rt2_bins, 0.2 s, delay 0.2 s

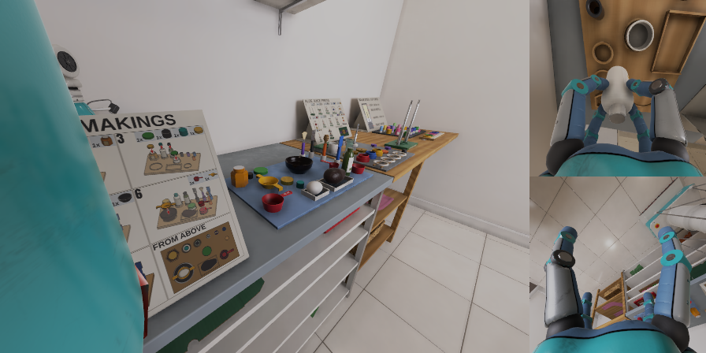R 410 -389 354, 0 0 -100, 1 100 0, 126, tips 0 -73 123, 72 0 123, 0 72 123, -72 0 123. L 71 763 147, 1 0 -100, 86 -52 1, 36, tips 0 25 122, 25 0 122, 0 -25 123, -24 0 122. Base. Head 50 25. Camera 136 71 293, 58 69 -42, 76 -64 0

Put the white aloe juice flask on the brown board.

0 128 128 128 128 128 128 0 128 128 128 128 128 128 128 128 128 128 128 128 123 132 127 128 128 130 212 128 128 128 128 128 128 128 128 128 128 128 128 128 128 128 128 128
